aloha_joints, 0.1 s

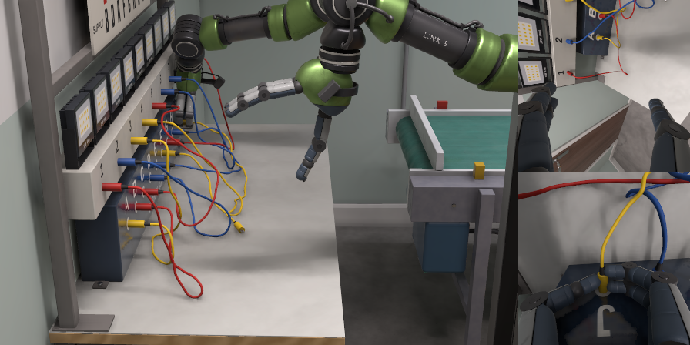R joints 13 25 54 -37 -66 -93, 621 -400 68, 12 5 -99, -6 100 5, 5, tips 0 -13 126, 12 9 130, -12 10 130. L joints 6 -25 140 0 -109 0, 389 251 261, 71 7 -70, -70 -7 -71, 126, tips 0 75 145, 12 -74 147, -12 -74 147. Torso joints 733. Base. Camera 336 1356 645, 6 -93 -37, -100 -6 -2
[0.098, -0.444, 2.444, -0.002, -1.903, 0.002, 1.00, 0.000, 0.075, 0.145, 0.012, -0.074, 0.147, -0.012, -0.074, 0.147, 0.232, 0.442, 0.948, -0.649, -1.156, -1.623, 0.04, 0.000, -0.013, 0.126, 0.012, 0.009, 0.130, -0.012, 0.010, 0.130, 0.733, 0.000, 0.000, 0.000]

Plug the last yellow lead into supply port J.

[0.099, -0.446, 2.445, -0.001, -1.904, 0.001, 1.00, 0.000, 0.075, 0.145, 0.012, -0.074, 0.147, -0.012, -0.074, 0.147, 0.233, 0.433, 0.966, -0.646, -1.162, -1.630, 0.16, 0.000, -0.021, 0.129, 0.012, 0.020, 0.131, -0.012, 0.020, 0.130, 0.733, 0.000, 0.000, 0.000]
